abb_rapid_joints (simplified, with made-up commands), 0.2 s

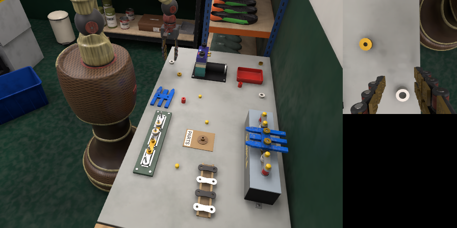R joints -32 -1 43 113 -2 26 -53, 368 202 883, 1 -2 -100, -100 6 -1, 48. Torso joints 222. Base. Camera 562 -969 1623, -11 69 -72, 99 16 0
MoveAbsJ [-31.5,-1.2,42.8,112.8,-2.5,25.8,-52.6], v10, fine, tool0;
g_MoveTo 47.9;
Set_torso [221.9];
Set_base [0.0,0.0,0.0];

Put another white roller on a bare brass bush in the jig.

MoveAbsJ [-36.3,2.7,43.2,109.0,-0.8,24.8,-49.4], v300, fine, tool0;
Set_base [0.1,0.2,0.0];
